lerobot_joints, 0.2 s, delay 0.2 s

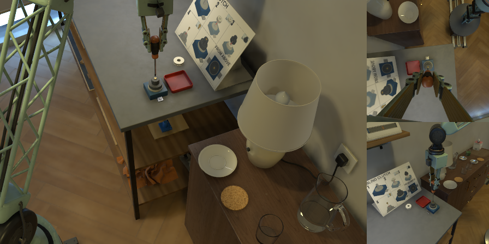R joints -42 35 89 1 54 -35, 647 561 261, 1 2 -100, -97 24 0, 32. Torso joints 146. Camera 251 -539 1266, 27 56 -78, 92 -39 4
{"j1.pos": -42.0, "j2.pos": 35.4, "j3.pos": 88.9, "j4.pos": 1.0, "j5.pos": 54.4, "j6.pos": -34.9, "grip.pos": 18, "t1.pos": 146.5}

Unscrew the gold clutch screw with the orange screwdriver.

{"j1.pos": -41.9, "j2.pos": 35.8, "j3.pos": 89.6, "j4.pos": 0.9, "j5.pos": 53.3, "j6.pos": -34.9, "grip.pos": 0, "t1.pos": 146.5}
